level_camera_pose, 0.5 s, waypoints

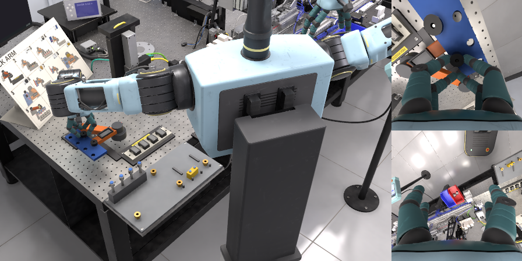R 396 684 1222, 0 100 0, -95 0 -30, 112, tips 19 -66 131, 19 66 131, -19 66 131, -19 -66 131. L -410 1064 1196, 0 100 0, -97 0 -24, 17, tips 19 17 131, 19 -17 131, -19 -6 127, -19 7 127. Base. Camera 1180, 0 67 75, 100 0 0
R599671555500600500405500470112t500500500i500500500m500500500r500500500 L398766549500600500403500476017t500500500i500500500m500500500r500500500 B500500500

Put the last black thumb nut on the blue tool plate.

L403766547500600500449500586003t500489496i500519492m500506497r500494497
